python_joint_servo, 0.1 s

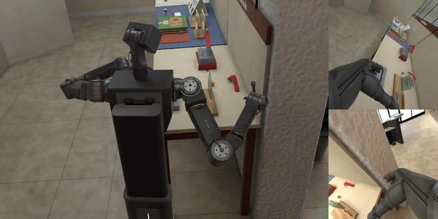R joints -55 18 82 135 80 -60 73, 234 -511 314, 79 39 -47, 27 -91 -30, 81, tips 13 -10 103, 18 89 104, 3 90 105, -11 90 102, -24 88 86. L joints 59 50 -59 132 41 -66 145, 498 50 354, 30 -88 -37, -78 -45 44, 81, tips 13 10 103, 18 -89 104, 3 -89 105, -11 -90 102, -24 -88 86. Torso joints 868. Base. Camera -1238 -293 1246, 82 13 -55, 11 -99 -7
right.servo_j([-0.964, 0.316, 1.429, 2.355, 1.398, -1.050, 1.281])
right.gripper.move(0.081)
right.move_thumb(0.013, -0.010, 0.103)
right.move_index(0.018, 0.089, 0.104)
right.move_middle(0.003, 0.090, 0.105)
right.move_ring(-0.011, 0.090, 0.102)
right.move_little(-0.024, 0.088, 0.086)
left.servo_j([1.034, 0.869, -1.033, 2.305, 0.708, -1.153, 2.534])
left.gripper.move(0.081)
left.move_thumb(0.013, 0.010, 0.103)
left.move_index(0.018, -0.089, 0.104)
left.move_middle(0.003, -0.089, 0.105)
left.move_ring(-0.011, -0.090, 0.102)
left.move_little(-0.024, -0.088, 0.086)
torso.move(0.868)
base.move(0.000, 0.000, 0.000)

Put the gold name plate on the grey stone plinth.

right.servo_j([-0.963, 0.318, 1.425, 2.354, 1.394, -1.049, 1.282])
left.servo_j([1.033, 0.866, -1.035, 2.302, 0.706, -1.153, 2.534])
base.move(-0.010, 0.022, -0.109)
